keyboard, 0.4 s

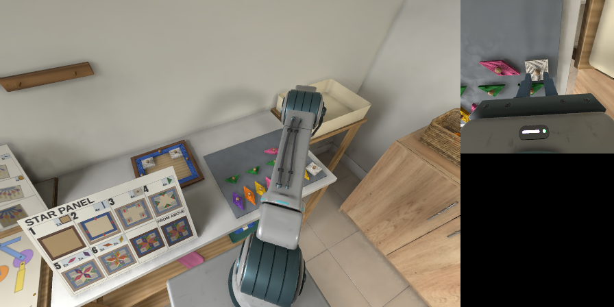R 302 740 740, 1 100 1, 88 -1 48, 24. Base. Camera 798, 0 75 66, 100 0 0

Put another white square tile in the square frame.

> d1 f3
